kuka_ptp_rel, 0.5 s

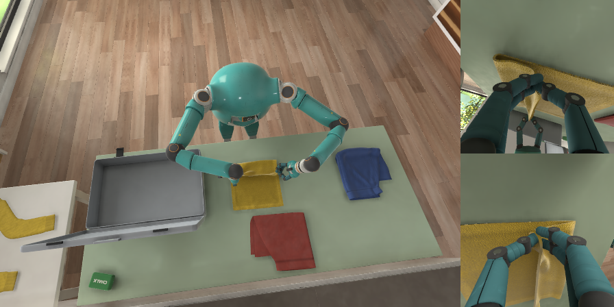R joints 112 57 -72 101 104 -95 -112, 471 -114 48, -21 0 -98, -98 -3 21, 0, tips 0 -6 142, 12 6 143, -12 8 145. L joints 89 71 -50 104 -69 81 57, 478 147 46, -19 -46 -87, 97 3 -23, 0, tips 0 3 142, 12 1 142, -12 -9 146. Torso joints 339. Base. Camera 876 -189 1269, -41 6 -91, 13 99 0

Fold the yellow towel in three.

R: PTP_REL {A1 -1.13, A2 -1.68, A3 -2.02, A4 -3.91, A5 -0.01, A6 0.80, A7 -2.93}
L: PTP_REL {A1 -0.89, A2 -2.38, A3 -1.39, A4 -3.87, A5 -0.36, A6 0.50, A7 -2.22}
SET_torso({t1 1.6})
